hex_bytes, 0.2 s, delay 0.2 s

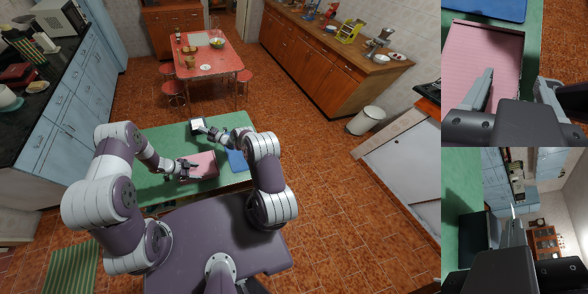R -127 718 603, -86 0 50, 0 -100 1, 0. L -126 741 321, 69 71 16, 24 -1 -97, 66. Base. Camera 852, 0 84 54, 100 0 0

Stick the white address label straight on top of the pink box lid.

A667F06838307FB844FFF7776DD7438077E0804B97800800800
